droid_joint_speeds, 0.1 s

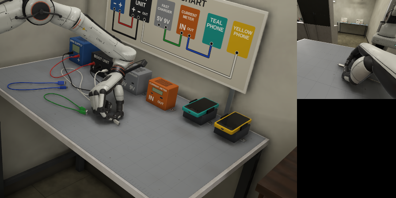R joints -6 61 63 -80 126 139, 636 -126 2, 2 -55 -83, -93 -32 19, 0, tips 25 55 156, 27 75 158, 9 61 105, -14 57 94, -30 56 84. Torso joints 460. Base. Camera 170 -1178 674, 45 78 -44, 89 -43 14

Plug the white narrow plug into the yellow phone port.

[0.00, -0.04, 0.00, -0.04, 0.06, -0.06, 1.00, 0.001, 0.028, -0.018, 0.003, -0.033, -0.019, 0.000, 0.000, -0.030, 0.000, -0.010, -0.010, 0.010, 0.000, -0.020, 0.000, 0.000, 0.000, 0.00]
